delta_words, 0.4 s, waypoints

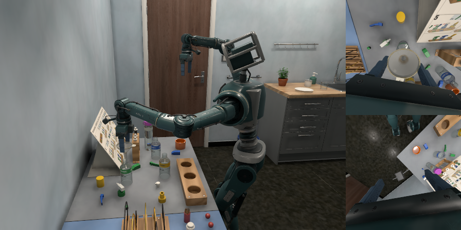R 88 271 1619, 0 100 0, -40 0 -92, 110. L -230 543 1094, -1 100 0, 12 0 99, 75. Base. Camera 753, 0 33 94, 100 -1 0

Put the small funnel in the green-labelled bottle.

R right 0 L down 10 close 2 B500500500
